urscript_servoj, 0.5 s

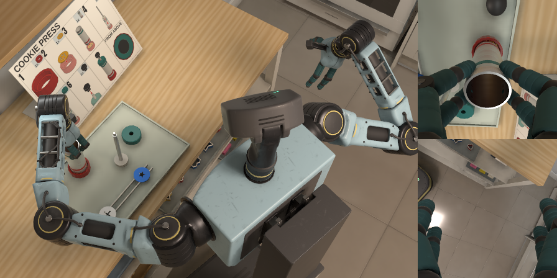R joints -48 41 88 142 -89 107 -132, 254 -445 258, 41 1 -91, 66 -70 29, 112, tips 19 -66 131, 19 66 131, -19 66 131, -19 -66 131. L joints 74 42 -70 82 77 -97 -126, 544 239 146, 1 0 -100, 95 30 1, 24, tips 19 20 129, 19 -20 129, -19 -25 130, -19 26 131. Torso joints 777. Base. Camera -287 457 1584, 36 -33 -87, -65 -76 1
servoj([-0.8391, 0.7220, 1.5419, 2.4841, -1.5609, 1.8589, -2.3002]) # right
rq_move(0) # right
set_thumb([0.019, -0.066, 0.131]) # right
set_index([0.019, 0.066, 0.131]) # right
set_middle([-0.019, 0.066, 0.131]) # right
set_ring([-0.019, -0.066, 0.131]) # right
servoj([1.2928, 0.7377, -1.2236, 1.4364, 1.3420, -1.6905, -2.1916]) # left
rq_move(200) # left
set_thumb([0.019, 0.020, 0.129]) # left
set_index([0.019, -0.020, 0.129]) # left
set_middle([-0.019, -0.025, 0.130]) # left
set_ring([-0.019, 0.026, 0.131]) # left
set_torso([0.777])
set_base([0.000, 0.000, 0.0000])

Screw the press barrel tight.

servoj([-0.8391, 0.7209, 1.5425, 2.4852, -1.5604, 1.8593, -2.3003]) # right
servoj([1.3102, 0.7452, -1.2531, 1.4347, 1.3687, -1.6765, -2.7430]) # left
rq_move(234) # left
set_thumb([0.018, -0.002, 0.119]) # left
set_index([0.019, 0.016, 0.109]) # left
set_middle([-0.019, 0.018, 0.105]) # left
set_ring([-0.019, -0.018, 0.106]) # left
set_base([0.000, 0.000, 0.0001])
